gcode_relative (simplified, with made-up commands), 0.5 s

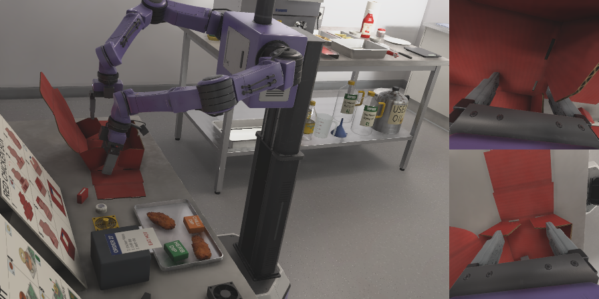R 539 -75 935, 2 0 -100, -100 1 -2, 83. L 567 123 858, 27 -1 -96, 3 100 0, 94. Base. Camera 754 1462 1603, -36 -82 -44, -93 34 13

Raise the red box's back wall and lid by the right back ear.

T1 G91 G1 X-0.1 Y0.3 Z-3.6 A0.0 B-1.0 C0.2 S57.6
T2 G91 G1 X-6.7 Y0.1 Z50.3 A0.0 B0.0 C0.0 S93.7
